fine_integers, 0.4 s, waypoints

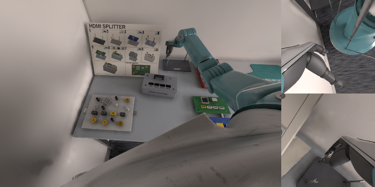R 612 -477 920, 6 13 -99, 91 -41 0, 1, tips 16 36 124, 16 59 125, 6 45 62. L -22 257 596, -71 0 -70, -70 3 71, 96, tips 15 12 123, 21 -106 124, 4 -106 125. Base. Head -26 57. Camera 106 -30 1430, 49 -23 -84, -43 -90 0
61231,-47687,91953,-25699,-16618,-1811,128,1635,3564,12424,1571,5873,12525,650,4510,6232,-2222,25653,59561,17280,-17755,-7190,9600,1513,1197,12310,2121,-10568,12423,408,-10622,12529,0,0,0,-4453,10012

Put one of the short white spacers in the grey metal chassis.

61227,-47705,87949,-25714,-16628,-1815,0,1639,4564,12124,1684,4930,12223,647,4511,6220,-2218,25655,59562,17279,-17755,-7190,9600,1512,1196,12310,2121,-10564,12425,408,-10618,12530,-12,-12,-1,-4427,10012
